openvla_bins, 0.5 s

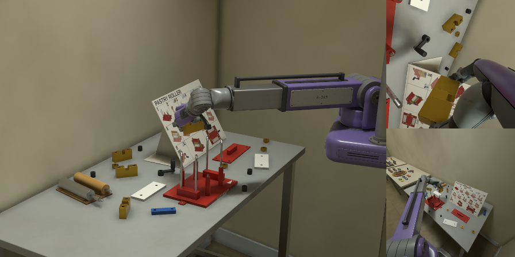R -4 -18 2260, 33 16 93, -91 30 28, 78, tips 17 3 123, 25 96 121, 8 94 123, -8 29 64, -17 31 56. Base. Camera 1800, 1 -95 -32

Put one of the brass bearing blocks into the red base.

115 162 39 147 158 176 173 128 128 128 128 128 128 128 128 128 128 128 128 128 128 128 128 128 128
